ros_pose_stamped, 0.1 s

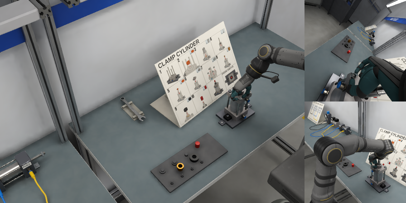R 433 109 137, 0 0 -100, 25 97 0, 10, tips 14 23 91, 14 55 92, 5 37 62. Base. Camera -191 990 1220, 56 -40 -72, -61 -79 -3
pose: {position: {x: 0.4326, y: 0.1094, z: 0.1366}, orientation: {x: 0.127, y: 0.992, z: 0.000, w: 0.001}}
gripper: {position: 0.0105}
thumb: {thumb_x: 0.0145, thumb_y: 0.0231, thumb_z: 0.0907}
index: {index_x: 0.0144, index_y: 0.0555, index_z: 0.0916}
middle: {middle_x: 0.0052, middle_y: 0.0367, middle_z: 0.0624}
base: {forward: 0.0000, left: 0.0000, turn_left: 0.000}

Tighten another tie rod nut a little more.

pose: {position: {x: 0.4327, y: 0.1093, z: 0.1364}, orientation: {x: 0.128, y: 0.992, z: 0.001, w: -0.001}}
gripper: {position: 0.0108}
thumb: {thumb_x: 0.0145, thumb_y: 0.0223, thumb_z: 0.0907}
index: {index_x: 0.0143, index_y: 0.0554, index_z: 0.0917}
middle: {middle_x: 0.0051, middle_y: 0.0367, middle_z: 0.0622}
base: {forward: -0.0001, left: -0.0002, turn_left: 0.000}
